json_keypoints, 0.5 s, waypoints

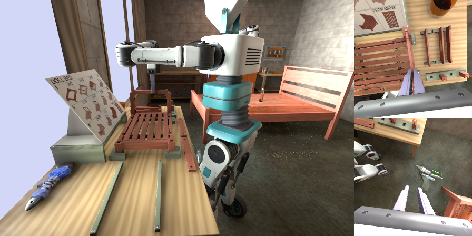R 420 -380 254, 0 0 -100, 80 -60 0, 30. L 438 201 215, 1 0 -100, 74 -67 1, 7. Base. Camera -372 832 425, 64 -67 -36, -72 -69 1
{"right": {"points": [419.2, -380.0, 373.9, 399.6, -365.2, 253.9, 439.6, -395.0, 254.0]}, "left": {"points": [437.6, 201.2, 335.2, 448.4, 191.8, 215.3, 428.5, 209.8, 215.1]}, "base": [0.0, 0.0, 0.000]}

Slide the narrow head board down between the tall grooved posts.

{"left": {"points": [437.3, 200.5, 255.8, 445.6, 193.4, 135.9, 430.7, 206.8, 135.8]}, "base": [-0.2, 0.1, 0.000]}
